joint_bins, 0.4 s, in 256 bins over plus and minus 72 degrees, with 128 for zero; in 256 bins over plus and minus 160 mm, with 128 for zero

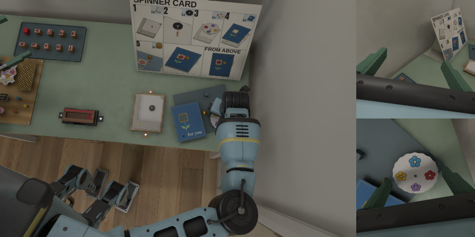R joints 82 57 -79 76 78 -75 -157, 520 -448 37, 1 -1 -100, -8 -100 1, 101. L joints 19 9 16 139 -128 68 -40, 463 235 274, 85 -50 -18, -53 -80 -28, 110. Torso joints 462. Base. Camera 274 -364 946, 20 8 -98, 36 -93 0

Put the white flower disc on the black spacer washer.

127 127 128 127 128 129 128 233 128 128 128 128 128 128 128 255 128 128 128 128
